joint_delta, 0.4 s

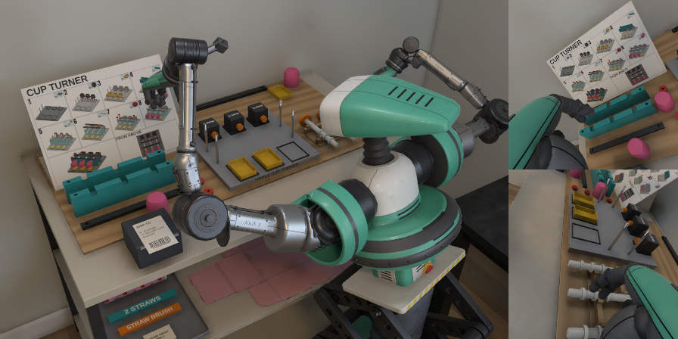R joints 134 103 -88 116 -52 91 153, 373 -349 118, -15 13 -98, 60 80 2, 79, tips 15 0 125, 24 94 126, 6 93 125, -10 40 66, -21 39 60. L joints 148 62 -66 87 90 -116 26, 458 346 368, 0 0 -100, -100 0 0, 96, tips 15 12 123, 24 -105 124, 6 -106 125, -10 -40 66, -21 -39 59. Torso joints 110. Base. Camera -501 979 1064, 58 -54 -61, -69 -73 -1

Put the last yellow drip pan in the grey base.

R516425552472476506305517t500492500i500508500m500509500r500500500l500500500 Lt500500500i500500500r500500500l499500500 B500500500
